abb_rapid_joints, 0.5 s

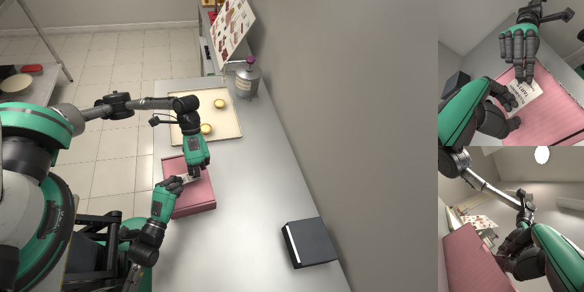R joints 27 36 -53 127 21 -7 -4, 407 105 88, 59 67 -46, -1 57 82, 0, tips 16 39 124, 24 50 125, 6 49 125, -10 43 56, -22 42 51. L joints 53 48 -32 108 92 -88 -40, 459 154 79, 1 -1 -100, -10 100 -1, 14, tips 15 -32 124, 23 -61 125, 6 -60 125, -10 -40 66, -22 -39 60. Torso joints 230. Base. Camera 467 -219 740, 12 56 -82, 99 -16 3
T_ROB_R: MoveAbsJ [27.2,36.4,-53.4,126.5,21.5,-7.4,-4.1], vmax, fine, tool0;
T_ROB_R: g_MoveTo 0.0;
T_ROB_R: Set_thumb [15.8,38.6,123.7];
T_ROB_R: Set_index [24.2,49.8,125.0];
T_ROB_R: Set_middle [6.4,49.1,124.6];
T_ROB_R: Set_ring [-9.7,42.8,55.8];
T_ROB_R: Set_little [-22.2,41.7,50.9];
T_ROB_L: MoveAbsJ [52.7,48.0,-31.9,107.7,91.9,-88.3,-39.9], vmax, fine, tool0;
T_ROB_L: g_MoveTo 13.6;
T_ROB_L: Set_thumb [15.2,-32.0,124.0];
T_ROB_L: Set_index [23.5,-60.7,125.1];
T_ROB_L: Set_middle [6.2,-60.4,124.7];
T_ROB_L: Set_ring [-9.7,-40.0,66.2];
T_ROB_L: Set_little [-21.6,-39.0,59.8];
Set_torso [230.4];
Set_base [0.0,0.0,0.0];

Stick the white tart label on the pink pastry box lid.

T_ROB_R: MoveAbsJ [27.6,36.4,-53.2,127.1,21.7,-8.1,-3.8], vmax, fine, tool0;
T_ROB_R: Set_thumb [15.8,36.0,123.7];
T_ROB_R: Set_index [24.4,52.0,125.3];
T_ROB_R: Set_middle [6.6,51.7,124.8];
T_ROB_R: Set_ring [-9.8,43.0,55.5];
T_ROB_R: Set_little [-21.9,41.7,50.9];
T_ROB_L: MoveAbsJ [52.6,48.0,-32.1,107.5,91.7,-88.3,-40.0], vmax, fine, tool0;
T_ROB_L: g_MoveTo 15.0;
T_ROB_L: Set_thumb [15.8,-32.4,124.8];
T_ROB_L: Set_index [23.6,-61.5,125.4];
T_ROB_L: Set_middle [6.2,-62.3,125.8];
T_ROB_L: Set_ring [-9.7,-39.5,65.8];
T_ROB_L: Set_little [-21.4,-39.0,59.9];
